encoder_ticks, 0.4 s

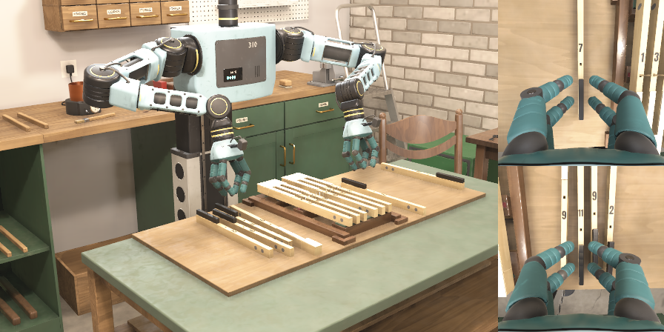R joints 63 75 -85 133 -126 72 -27, 403 -258 106, 30 -2 -95, 1 -100 3, 19, tips 19 -17 131, 19 18 131, -19 18 131, -19 -17 131. L joints 74 55 -93 118 -123 70 -20, 471 172 106, 33 -6 -94, 0 -100 6, 22, tips 19 19 131, 19 -19 131, -19 -19 132, -19 19 131. Torso joints 766. Base. Camera 1696 -1213 652, -76 59 -29, 62 78 -2
2762,2904,1086,3559,612,2867,1736,19,19,-17,131,19,18,131,-19,18,131,-19,-17,131,2891,2672,990,3392,648,2839,1818,22,19,19,131,19,-19,131,-19,-19,132,-19,19,131,766,0,0,2048

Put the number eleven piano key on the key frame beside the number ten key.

2780,2843,1101,3455,783,2939,1648,3,19,-9,128,19,7,127,-19,6,127,-19,-7,127,2891,2671,990,3391,648,2839,1818,22,19,19,132,19,-19,131,-19,-19,131,-19,19,131,766,0,0,2048
